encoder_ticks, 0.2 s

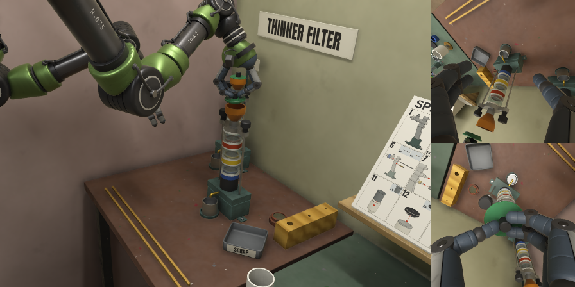R joints -26 29 91 -40 -105 -119, 605 -45 370, 0 0 -100, -63 78 0, 6, tips 0 -12 129, 12 12 131, -12 10 131. L joints -18 -11 126 -22 -91 -95, 445 100 288, 23 -40 -89, 47 84 -26, 90, tips 0 54 146, 12 -53 147, -12 -53 147. Torso joints 827. Base. Camera -16 -846 695, 52 74 -42, 83 -55 5
1755,2376,3080,1590,859,694,6,0,-12,129,12,12,131,-12,10,131,1841,1926,3483,1798,1012,965,90,0,54,146,12,-53,147,-12,-53,147,827,0,0,2048

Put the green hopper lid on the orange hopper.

1745,2403,3022,1596,885,714,0,0,-8,127,12,7,128,-12,7,129,1840,1925,3484,1798,1012,965,90,0,54,146,12,-53,147,-12,-53,147,827,0,0,2048
